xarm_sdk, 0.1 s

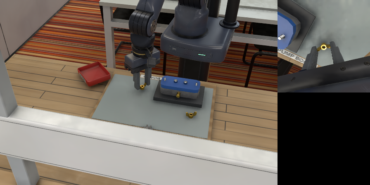R 513 -45 881, 0 0 -100, 84 -54 0, 33. Camera 1337 273 1544, -73 -29 -62, -37 93 0
arm.set_servo_cartesian([513.0, -45.4, 880.7, -179.9, -0.2, 57.3])
arm.set_gripper_position(251)

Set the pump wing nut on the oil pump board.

arm.set_servo_cartesian([513.3, -45.4, 874.4, -180.0, -0.2, 57.2])
arm.set_gripper_position(143)
